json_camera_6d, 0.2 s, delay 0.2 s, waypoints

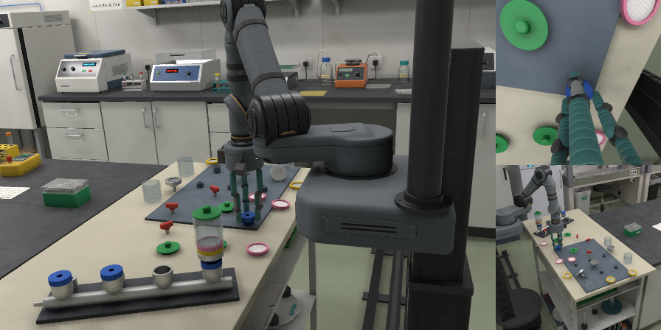R 0 133 1293, 5 95 32, 80 -23 55, 42. Base. Camera 564, -6 -95 -31
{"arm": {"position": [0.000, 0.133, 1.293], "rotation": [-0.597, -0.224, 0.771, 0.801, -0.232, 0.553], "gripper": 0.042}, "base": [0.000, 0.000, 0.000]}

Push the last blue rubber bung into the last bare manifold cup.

{"arm": {"position": [-0.001, 0.125, 1.290], "rotation": [-0.597, -0.229, 0.769, 0.800, -0.236, 0.551], "gripper": 0.034}, "base": [0.000, -0.001, 0.000]}
